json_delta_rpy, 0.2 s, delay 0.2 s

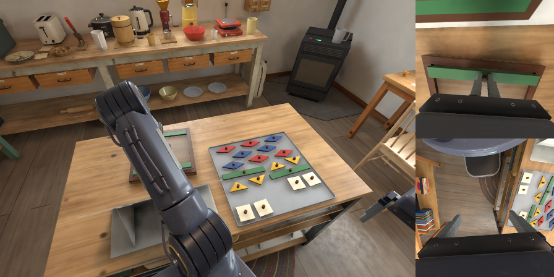R 377 3 399, 0 0 -100, 0 100 0, 110. L 78 646 63, -1 0 -100, -95 31 0, 12. Base. Head 62 46. Camera 9 72 803, 33 61 -72, 88 -47 0

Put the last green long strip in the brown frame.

{"left": {"position": {"x": -1.3, "y": 1.3, "z": -1.6}, "rotation": {"roll": 0.4, "pitch": 0.8, "yaw": 0.0}, "grip": 0.07}}
